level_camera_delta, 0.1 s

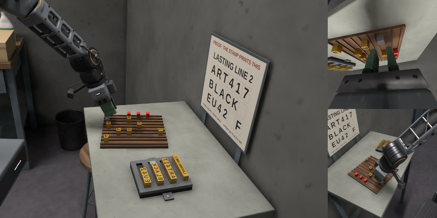R -147 446 844, 39 92 6, -12 -1 99, 23. Camera 1369, 4 45 89, 100 -8 0

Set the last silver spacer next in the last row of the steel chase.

R500508500
